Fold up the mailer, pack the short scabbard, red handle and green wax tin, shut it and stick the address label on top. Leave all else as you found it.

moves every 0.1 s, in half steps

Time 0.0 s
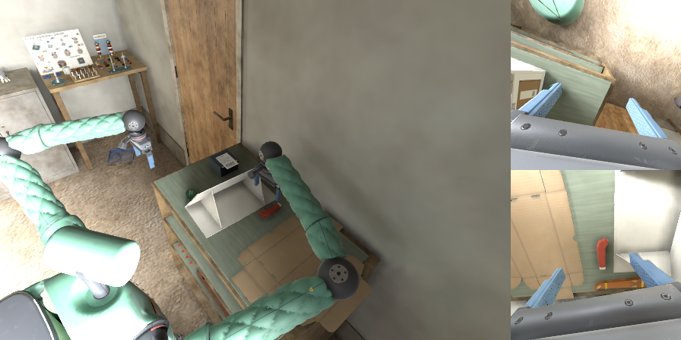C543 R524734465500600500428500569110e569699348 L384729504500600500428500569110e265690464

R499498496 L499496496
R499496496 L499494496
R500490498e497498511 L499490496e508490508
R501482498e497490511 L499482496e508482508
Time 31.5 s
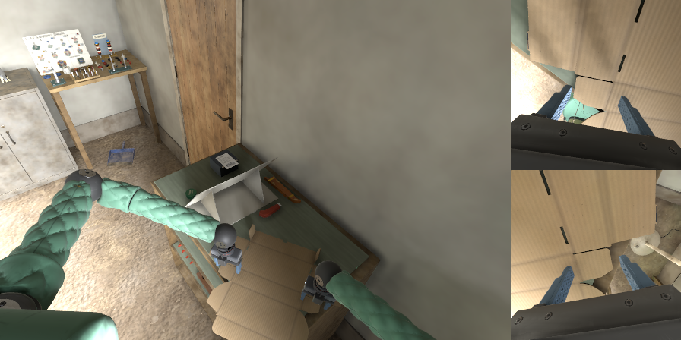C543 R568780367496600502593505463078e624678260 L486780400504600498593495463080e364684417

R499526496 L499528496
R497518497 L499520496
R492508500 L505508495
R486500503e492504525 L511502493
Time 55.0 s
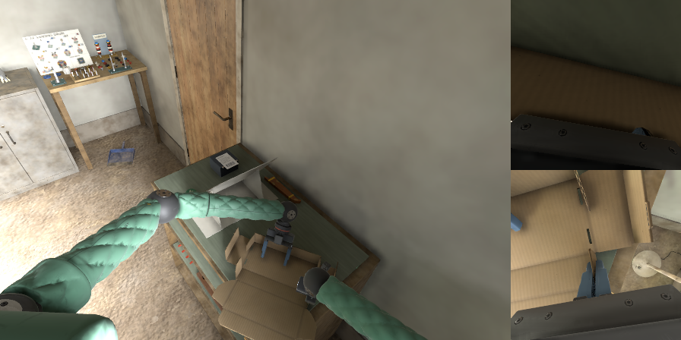C543 R565775371508598520593500464002e624675261 L533781410478578442593500465089e428699410

R503492512465502515500
R503494514466502512500
R503494514466500512500
R504496517466500514500
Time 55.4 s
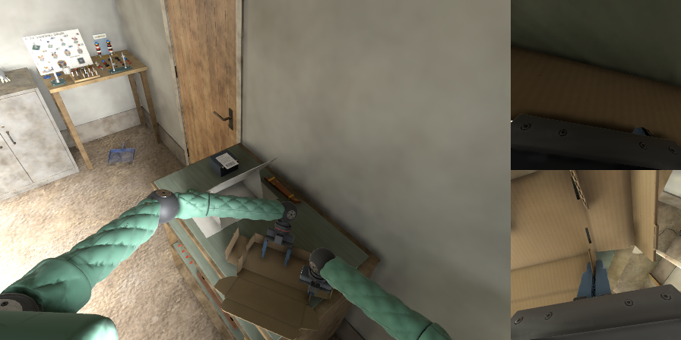C543 R566774373497600493593500464002e621674271 L533781410478578442594500465089e427698410

R507498521466502514500e470508571
R508500523468500512500
R509504527470500511500
R509508527470502511500
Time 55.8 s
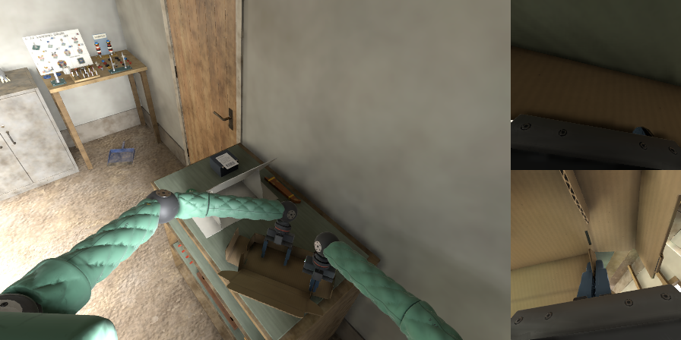C543 R567774376488595470593500464002e615675284 L533781410479579442594500465089e427699411

R509514529470502511500
R509520529472500511500
R506524525470500511500
R505526521470502511500e436542573
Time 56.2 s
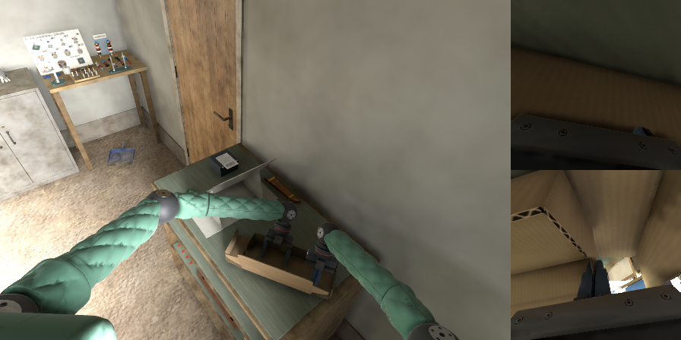C543 R569776381478579443593500463002e606681298 L533781410479579442594500465089e428699410

R503524512472500511500e437540569
R499518504476500510500
R498512499487500505500
R497510497
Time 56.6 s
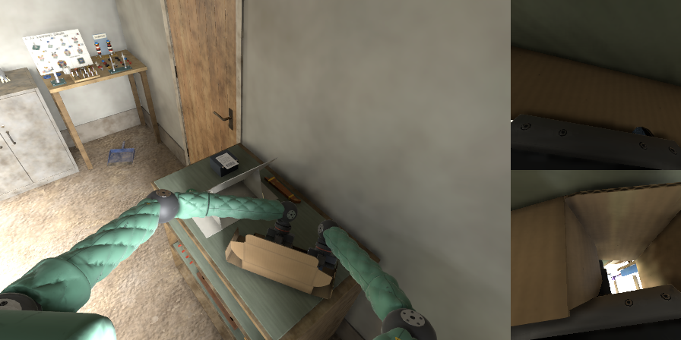C543 R570778383473567431593500464002e598686306 L533781410478579442594500465089e428698410

hold
hold
R493510487 L492494494504502499500
R489510480 L488474493507502496500
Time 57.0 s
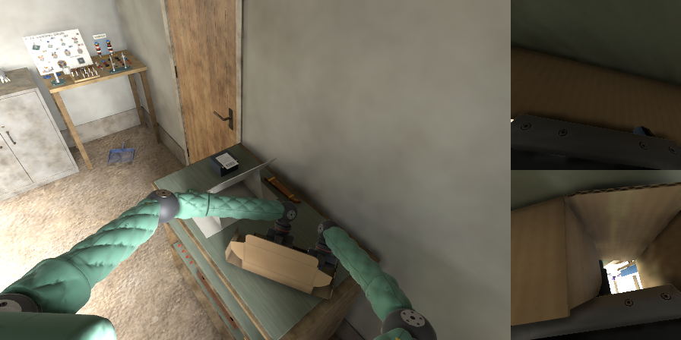C543 R570778383473568431593500464002e598686306 L533781410478579443594500465089e427698411

R485510471 L484440494515502492500
R480510462 L479412497518502491503e463448527
R479510456491500504500 L464402494520502491500
R484510461 L450412496517500492505
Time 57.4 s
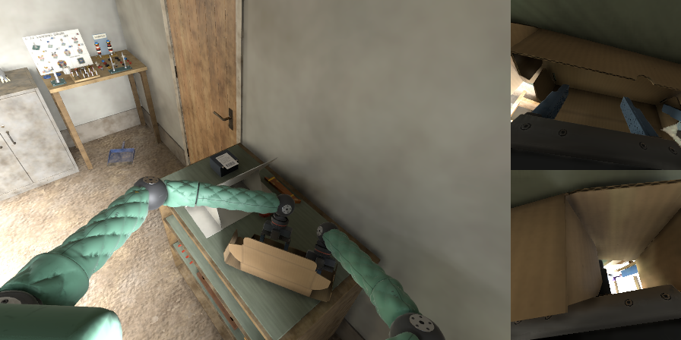C543 R568778380473568432593500463002e602685302 L528766410482587454593499463090e414688417

R489510472 L427438497508500492500
L410462501500500492503e416486512
L398478502494500493500e407492506
L397484500492500494503e405498500
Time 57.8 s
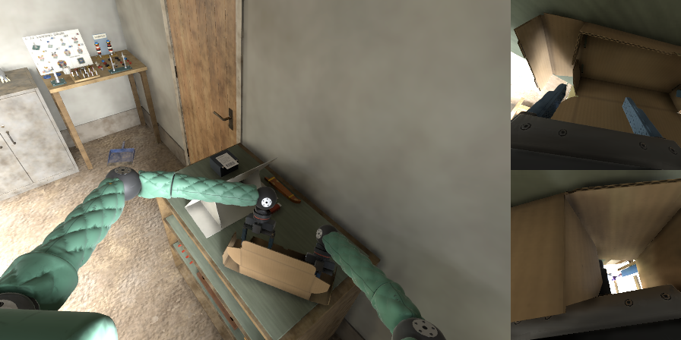C543 R567778377473568432593500463002e603686301 L510756409488589457593495463097e393682420

L397490498492500494500e404506495
L407502498492500492500e411508491
L435538495490502486500
L470574495491502482500
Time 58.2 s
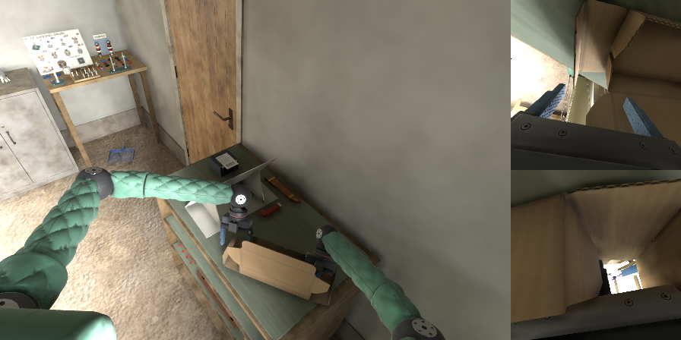C543 R567778377473568432593500463002e603686301 L491759409495587452592485463100e371684418

L496588493491500482500
L509582494492498483500e506552484
L515560492495500487500
L515538492498500492500
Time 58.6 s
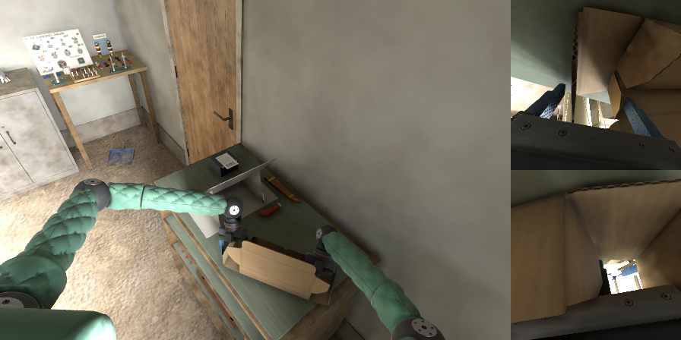C543 R567778377473568432593500463002e603686301 L491775408504585447590473465100e369694415

L509516494
hold
hold
L516490498499500494500
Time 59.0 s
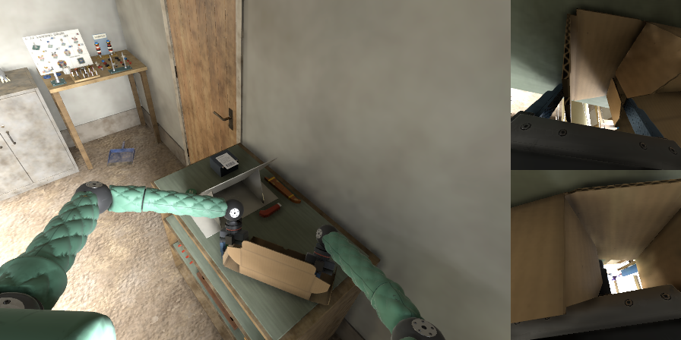C543 R567778377473568432593500463002e602686301 L492778408506584447589471465100e369695414

L532478496495500489495
L530458495491500482500
L527440493489500470491
L528442489486498460500e475516490
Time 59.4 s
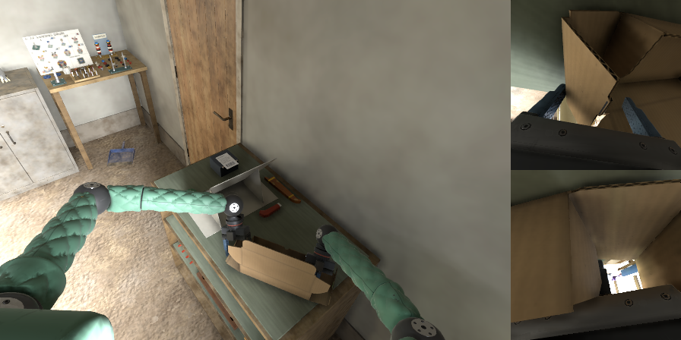C543 R567778377473568432593500463002e602686301 L496772408514581443586462466095e367696413

R494512491 L524448488484498459491
L528454487484500461500
L531460484485500465488
L530476487490498478500
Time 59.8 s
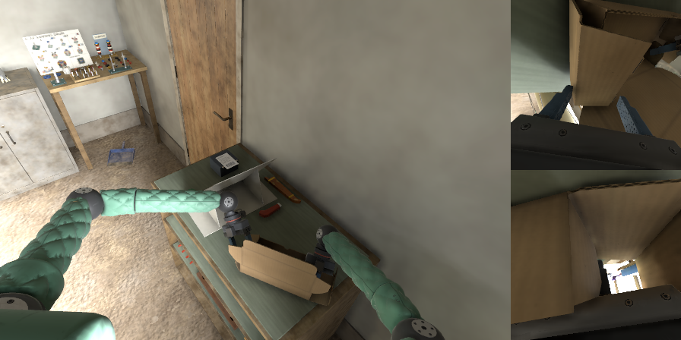C543 R567778377473568432593501463002e603686301 L503761405537566434569433473074e362701410

L522492488496498491488
L513502493500500498500
L503506497502500501487
L500508498503500503500
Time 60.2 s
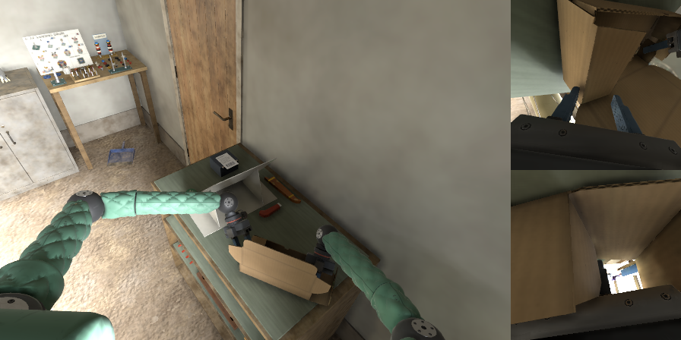C543 R567778377473568432593501463002e603686301 L504761405539564434568432474051e362702410

L503510495501500504500
L499512496501500504500e517500504
L499512496503500505500
L501510496505500513500
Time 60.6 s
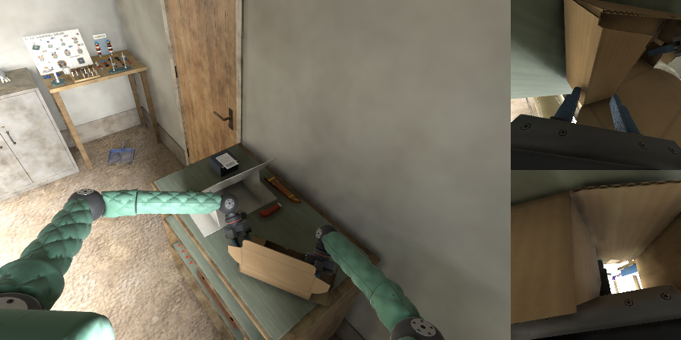C543 R567778377474568431593500464002e602686301 L504763405537566435570434473050e363701411

R496512491493502504500 L503506497506502523497
L503506497508504531500
L503506497510504535500
L505508497509502535497
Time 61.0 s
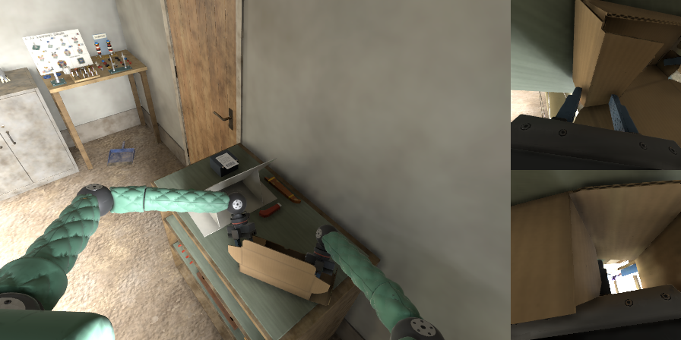C543 R567778377473568431593500464002e602686301 L504765405521576438582452468048e372697414

L501512498507504537488e574480517
L500518498505504536500e578484514
L501524498502504533488
L498528499499504529500
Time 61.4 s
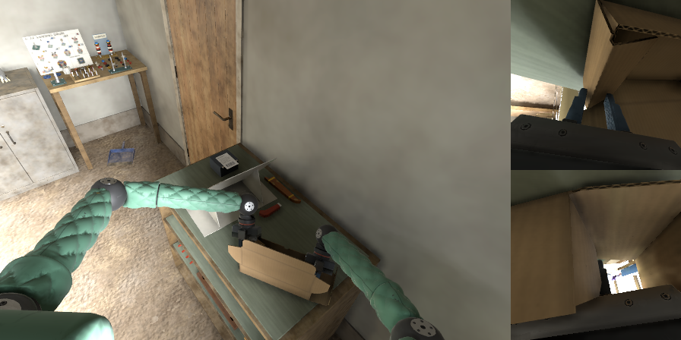C543 R567778377473568431593500463002e602686301 L503768406498580440591476465027e384692417

L500528498497504521490
L496524499496502515489
L495524497497500513490
L494526499498500519500
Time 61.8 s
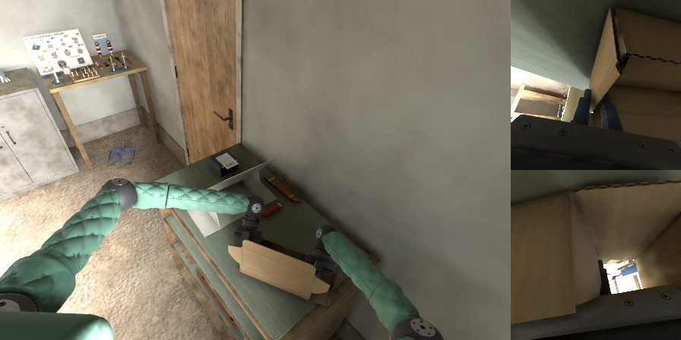C543 R567778377473568431593500463002e602686301 L502771406485576437592488464016e391693417

L494524499502500524492
L495520497502500518493
L497518497504500507494
L497516497502500501495
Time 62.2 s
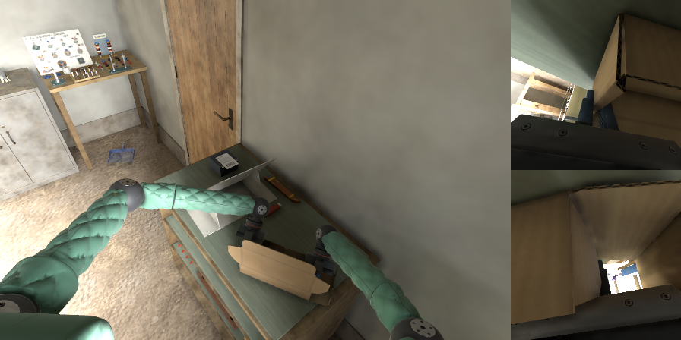C543 R567778377473568431593500463002e602686301 L502773407475573437593500463009e397693417

L497516497504498499495
hold
hold
hold
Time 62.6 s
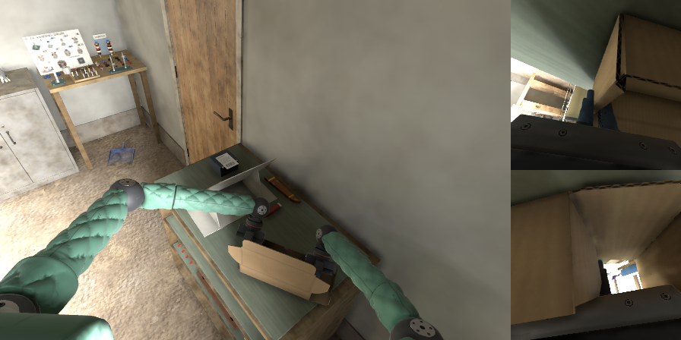C543 R567778377473567431593500463002e602686301 L501773407475574437593500463008e397693417

L497514495502498500500
hold
L500520498502498500505
L502530501502500500500
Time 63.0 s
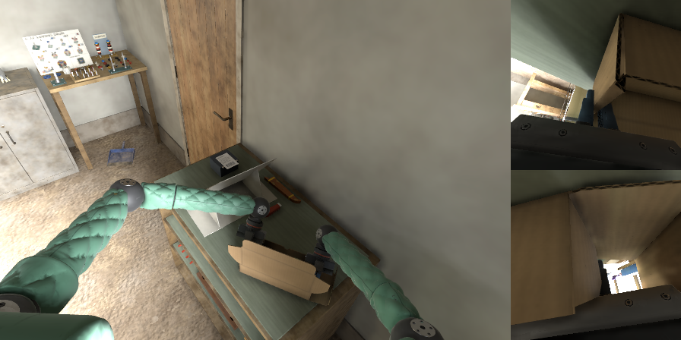C543 R567778377473567431593500463002e602686302 L501773407474574437593500462008e397693417

L503540503502502500500
L503544503502500500505e525518492
L502544500e517514494
L501540496e517520492
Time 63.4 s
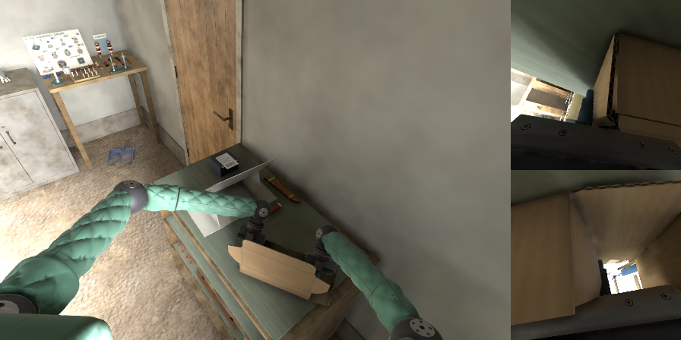C543 R567778377473567431593500463002e602686302 L502778408474574438592500462009e400694417

L501538494
L498542492
L498542490494498501505
hold
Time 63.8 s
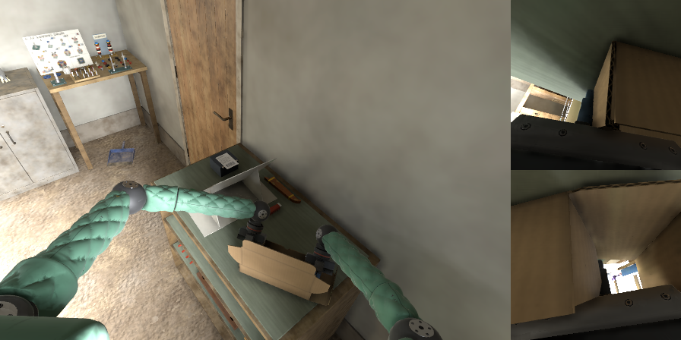C543 R567778377473568431593500463002e601686302 L502780409476578442592500461010e400695416

hold
R496512491
hold
hold
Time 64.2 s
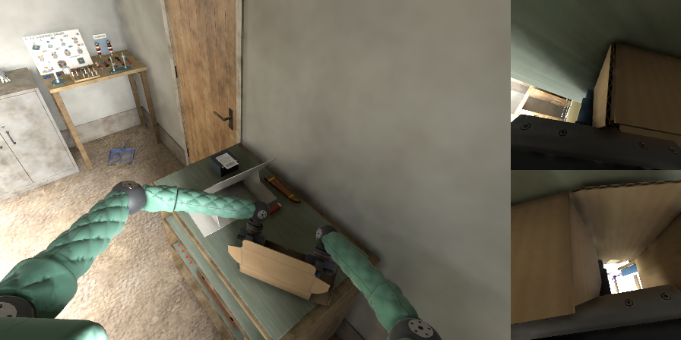C543 R567778377473568431593500463002e601687302 L502780409476579443592500461010e399695416

Re485506516
Re484486529
Re483472533
Re479466542
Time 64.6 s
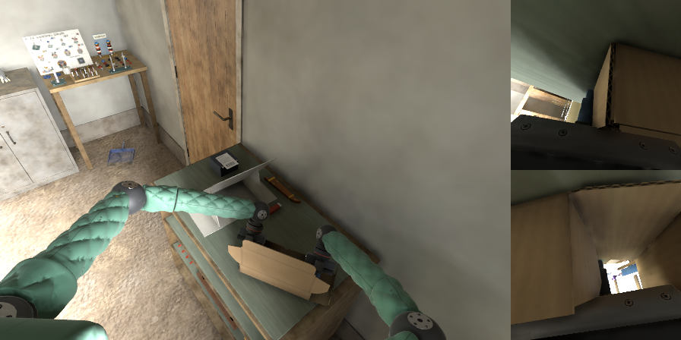C543 R567778377473567431593500463002e601681305 L502780409476579443592500461009e399695416

Re476464545
Re474468544
Re471470542
R496512491e468470545
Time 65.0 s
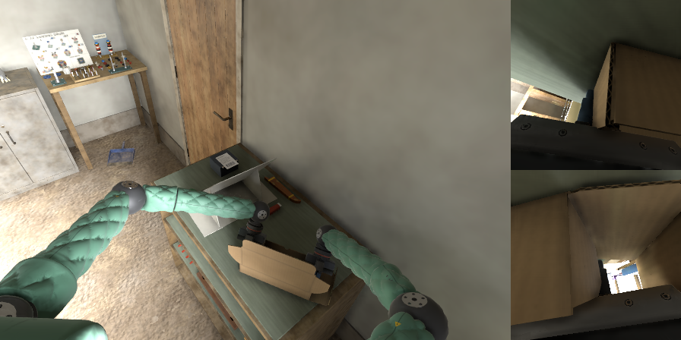C543 R567778377472567431593500463002e599670311 L502780409476579443592500461009e399695416

Re467478543
hold
hold
hold
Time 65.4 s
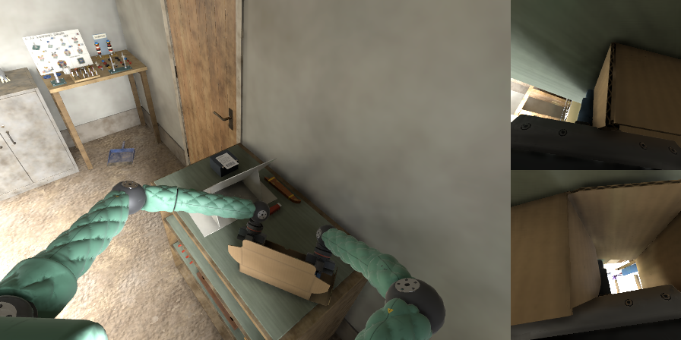C543 R567778377472567431593500463002e596664315 L502780409476579443592500461009e399695416

R496512491495498503524 L497534486485500506510
L497534486485500506509
hold
hold
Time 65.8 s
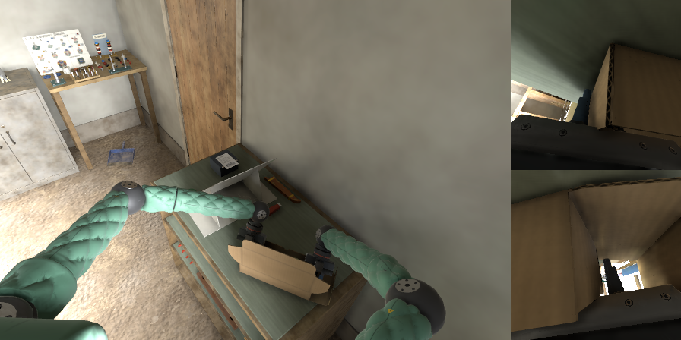C543 R567778377472567431593500463026e596664315 L503781409478580444592499462018e399695416

hold
L492530485
R499500494 L492526485
R499484494e498524500 L492518485
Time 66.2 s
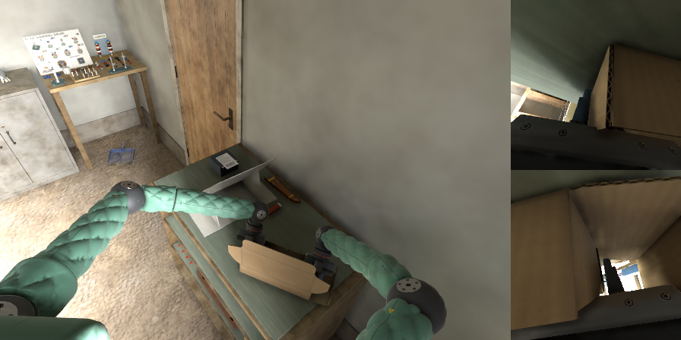C543 R567778377472567431593500463026e597664315 L503781409478580443593498462018e398695416

R499458494494500501508e514522480 L492512485
R502428493e523502470 L492506485
R513414493506500501529 L493504487486502510481
R523422492518502500500
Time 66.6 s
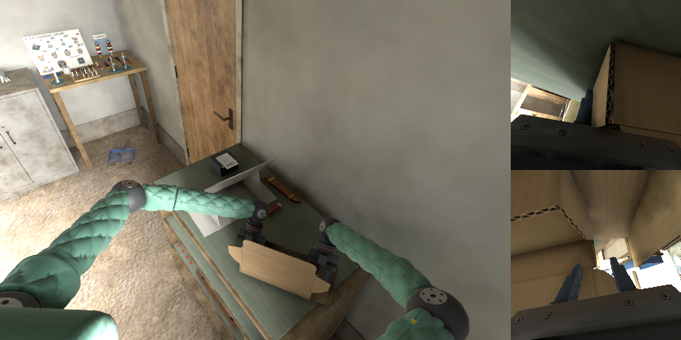C543 R569764376472569433593501463055e603661307 L503780409477578441593499463009e397695417

R533440490528502497530 L493508489
R537462491532502496500e534466453
R540478494534504498521e531476451
R536496495535504500500
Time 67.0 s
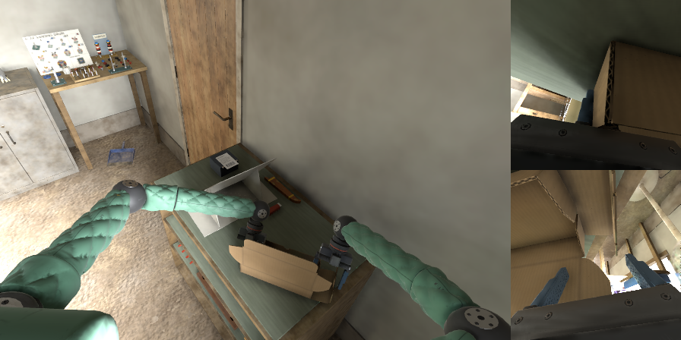C543 R577756375472583452592508462097e613651293 L503780409477577441593499463009e398695417

R528524495531504507503
R514560497522502513500
R500580500513502518500e495576503
R490582502508500517500e486574518
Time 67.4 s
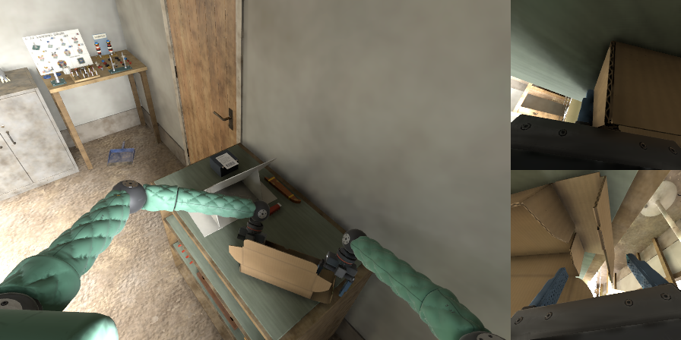C543 R579769375463586464590523463100e618658284 L503780409477577441593500463009e398695416

R485564506507500513500e483562523
R485544506504500509500
R488524503
R494510499
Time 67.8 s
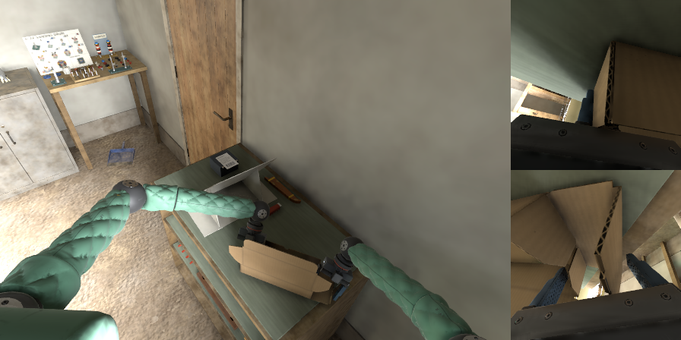C543 R577778376458584466588529463100e616666286 L503780409477577441593500463009e398695417

hold
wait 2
R489492507503498503500
R481482515504498507494
R479460513506498517500e494512510
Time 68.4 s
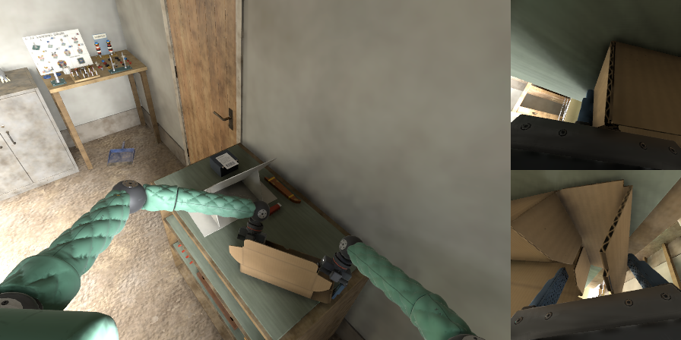C543 R575776378457584467588532465101e616667286 L503780409477577441593500463009e398695416

R480442511511498526500e502512491
R476438510514498532500e504522485
R473444509514500534489e503544479
R464454513512500534500e496562484
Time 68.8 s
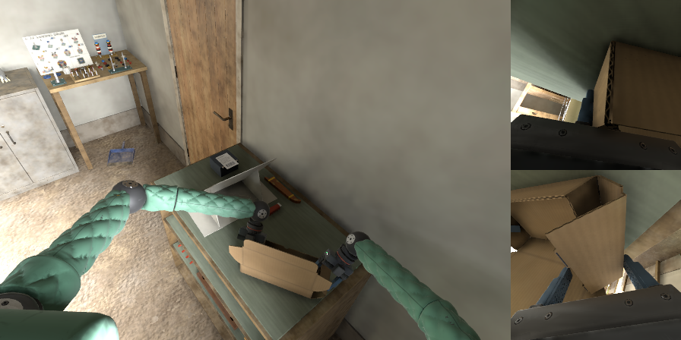C543 R570765380440576473580552469083e619669280 L503780409477577441593499463009e398695417

R460464514511500528489e490564494
R466482512506500517500e485554508
R483496506501500504488e485538514
R494504501500500498500
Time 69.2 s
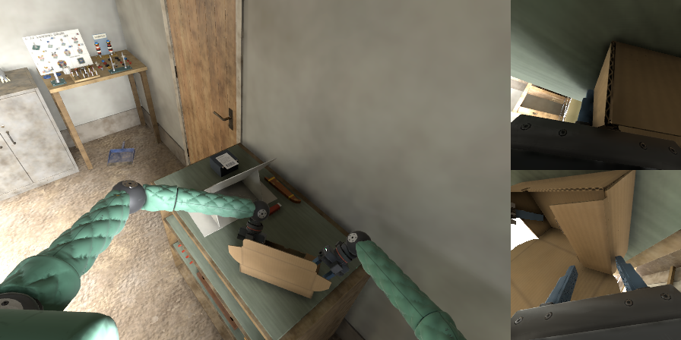C543 R565761382432569476573562472062e618678277 L503780409477577440593499463009e397695417

R496508499500500498488
R500510498500502498500
R496510501499500496500
R498510499499500496500
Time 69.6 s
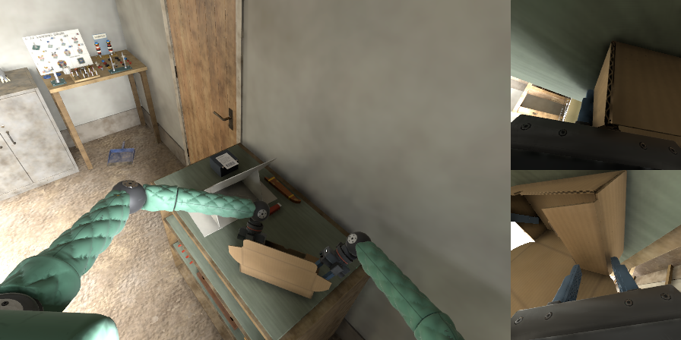C543 R566762382433570476574560471050e618679277 L503780409477577441593500463009e398695417

R500510498499500496500
R498510499493500487500
R496508499486498477496
R494508501483496471500e476476561
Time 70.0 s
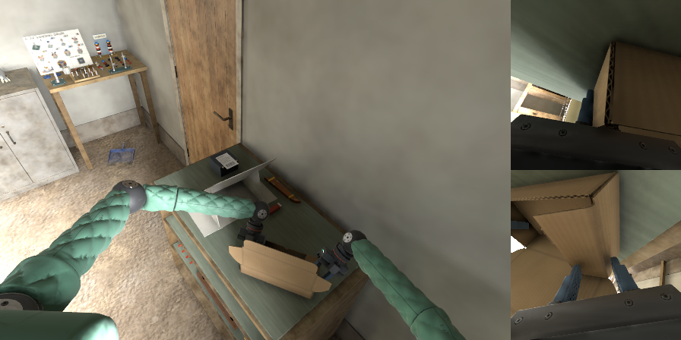C543 R566765382441575471580551468050e617677280 L503780409477577441593500463009e398695417

R498510500480496470487e471476569
R498516500478496468500e466484572
R496522501477496473488e460498573
R501526498478496477500e459506570
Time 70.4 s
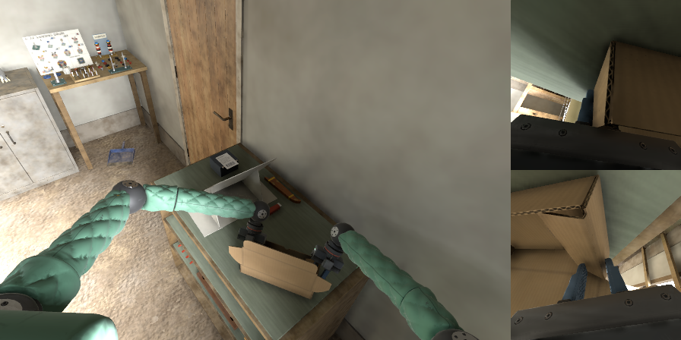C543 R568768382459580456590526464028e612671291 L503780409477577441593500463009e398695417

R500530498479496482490
R503528495483496490490
R503524495486498493490
R505522495485500487490
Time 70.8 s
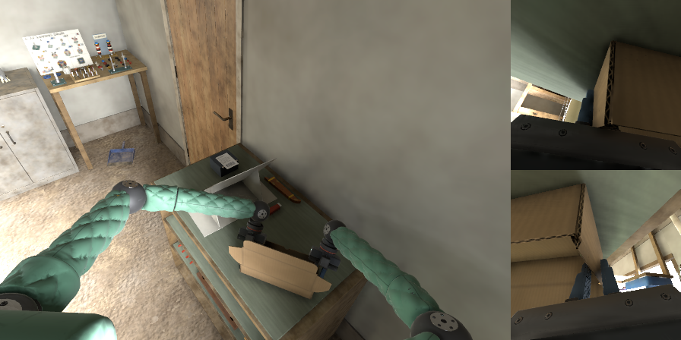C543 R569772382469577444593512464016e607672300 L503780409477577441593500463009e398695416

R507522494483500481492
R505520495490500486493
R503516495498500492494
R501514494501500498495
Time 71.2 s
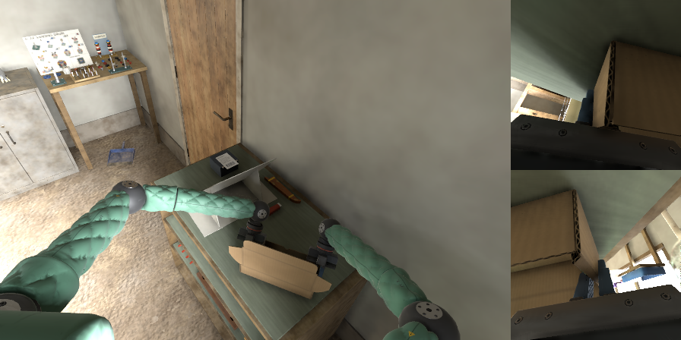C543 R570773381475574437593500464009e603672305 L503780409477577441593499463009e398695416

R501514494502500500495
hold
R501514496501500498500
hold
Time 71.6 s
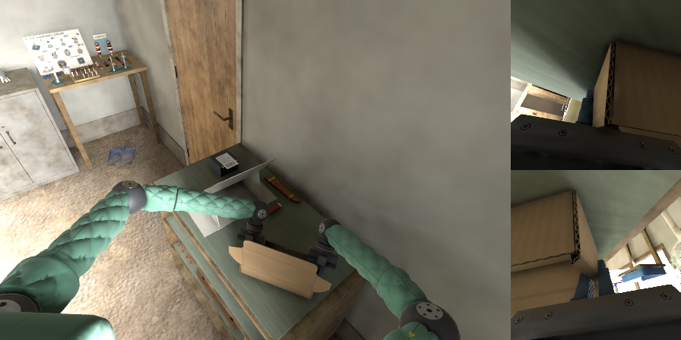C543 R570773381475574437593500464008e603672305 L503780409477577441593499463009e398695416

hold
hold
hold
R501524494502500500505e485516516 L494508491491502506505
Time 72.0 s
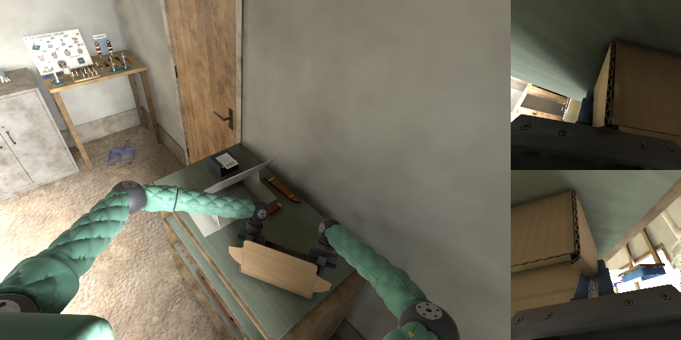C543 R570773381475574437593500464008e603672305 L503780409477577441593499463009e398695416

R499536494
R498544492502500500505
R498540492 L494510491
R498538492 L494516491491502504500
